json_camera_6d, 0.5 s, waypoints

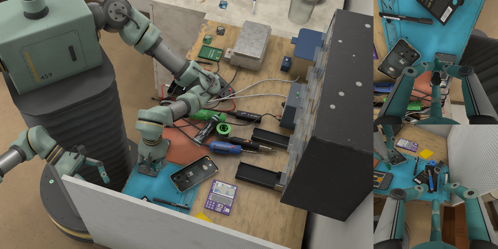R -266 192 1228, 77 61 20, -51 77 -37, 36, tips 0 -26 146, 23 13 147, -22 12 146. L -106 130 1333, -1 58 82, -93 29 -22, 6, tips 0 14 146, 10 -5 147, -8 -4 146. Base. Camera 1259, 1 -58 -82
{"right": {"position": [-0.266, 0.192, 1.228], "rotation": [0.381, -0.184, -0.906, -0.512, 0.774, -0.373], "gripper": 0.036, "thumb": [0.000, -0.026, 0.146], "index": [0.023, 0.013, 0.147], "middle": [-0.022, 0.012, 0.146]}, "left": {"position": [-0.106, 0.130, 1.333], "rotation": [0.362, 0.763, -0.536, -0.932, 0.287, -0.221], "gripper": 0.006, "thumb": [0.000, 0.014, 0.146], "index": [0.010, -0.005, 0.147], "middle": [-0.008, -0.004, 0.146]}, "base": [0.000, 0.000, 0.000]}

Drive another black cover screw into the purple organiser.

{"right": {"position": [-0.266, 0.192, 1.228], "rotation": [0.382, -0.184, -0.906, -0.512, 0.774, -0.373], "gripper": 0.036, "thumb": [0.000, -0.025, 0.146], "index": [0.022, 0.013, 0.146], "middle": [-0.022, 0.012, 0.146]}, "left": {"position": [-0.108, 0.129, 1.339], "rotation": [0.998, 0.059, -0.021, -0.060, 0.816, -0.574], "gripper": 0.034, "thumb": [-0.001, -0.019, 0.123], "index": [-0.021, 0.018, 0.117], "middle": [0.021, 0.019, 0.116]}, "base": [0.000, 0.000, 0.000]}
